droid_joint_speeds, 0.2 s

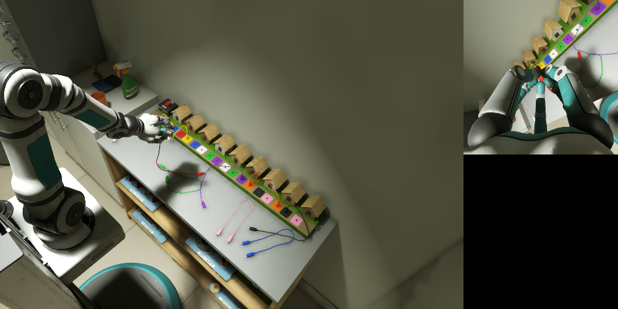R joints -23 3 146 48 -25 163, 531 120 306, 77 0 -63, -62 22 -75, 11, tips 0 -13 147, 13 -4 147, 9 11 147, -9 11 147, -13 -4 147. Torso joints 774. Base. Camera 17 -603 1203, 51 39 -77, 66 -75 6

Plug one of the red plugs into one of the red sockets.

[0.03, -0.59, 0.04, -0.04, -0.01, -0.02, 1.00, 0.000, 0.000, 0.000, 0.000, 0.000, 0.000, 0.000, 0.000, 0.000, 0.000, 0.000, 0.000, 0.000, 0.000, 0.000, 0.000, 0.000, 0.000, 0.00]
